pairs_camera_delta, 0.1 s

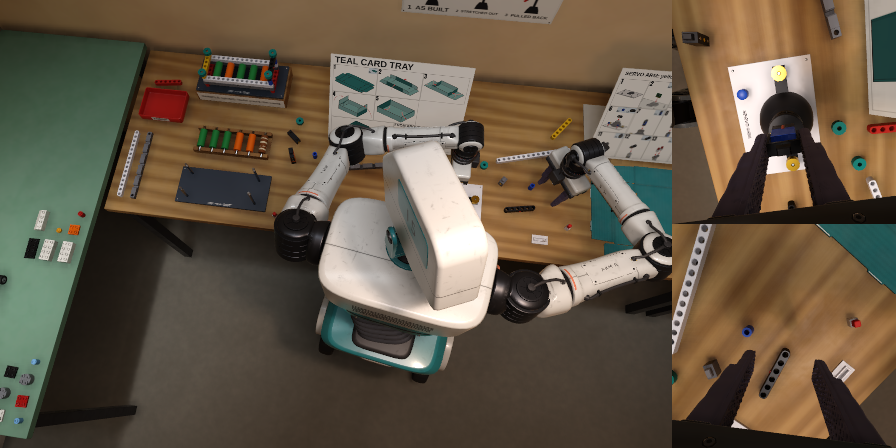R 624 -95 1479, 5 31 95, 38 88 -30, 64. L 334 -129 1460, 4 31 95, 14 -94 30, 34. Base. Camera 1524, -4 -30 -95

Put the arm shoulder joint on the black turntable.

R: position x=+0 y=+0 z=+0 | L: position x=+13 y=+2 z=+8 rotation rx=+0.3 ry=+0.2 rz=-0.3 grip=-11 | base forward=+0 left=+0 turn_left=+0.0
